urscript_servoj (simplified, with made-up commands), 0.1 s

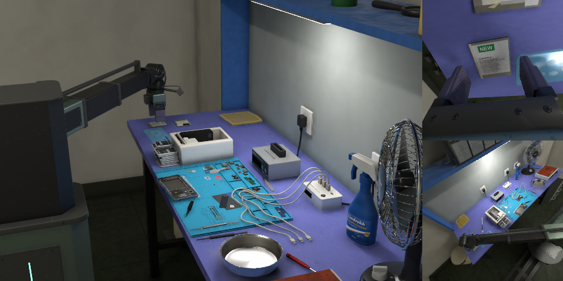R joints 41 196 196 0 -90 44, 649 -519 40, 0 0 -100, -100 -8 0, 76. Torso joints 513. Camera -1478 -72 762, 89 -28 -36, -31 -95 -1
servoj([0.7142, 0.196, 0.196, -0.0011, -1.5689, 0.7758])
rq_move(49)
set_torso([0.513])

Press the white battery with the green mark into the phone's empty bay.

set_torso([0.496])
